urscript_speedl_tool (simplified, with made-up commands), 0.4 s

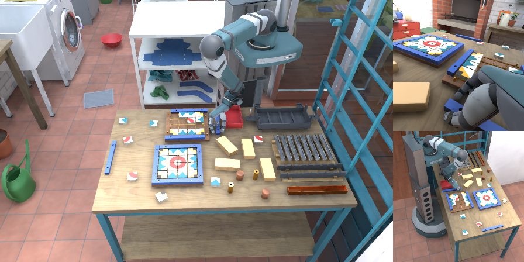R 107 1050 1084, 7 84 -54, -99 0 -13, 17, tips 15 24 124, 15 69 125, 6 43 74. Base. Camera 1067, 0 70 72, 100 0 0

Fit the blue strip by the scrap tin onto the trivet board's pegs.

speedl(in_tool([-0.002, 0.000, 0.003, 0.00, 0.00, 0.00]), a=5)
rq_move(230)
set_thumb([0.000, 0.015, 0.000])
set_index([0.000, -0.009, -0.001])
set_middle([0.000, 0.000, 0.000])
set_base([0.000, 0.000, 0.000])
